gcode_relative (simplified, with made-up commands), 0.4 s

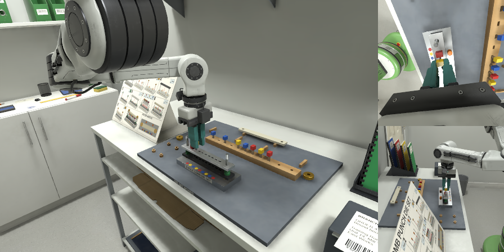R 598 154 104, 0 0 -100, 100 -1 0, 15. Base. Camera 169 -333 443, 58 71 -40, 75 -66 -7

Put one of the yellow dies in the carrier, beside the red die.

G91 G1 X0.3 Y0.3 Z-9.6 A0.0 B0.0 C0.0 S0.0
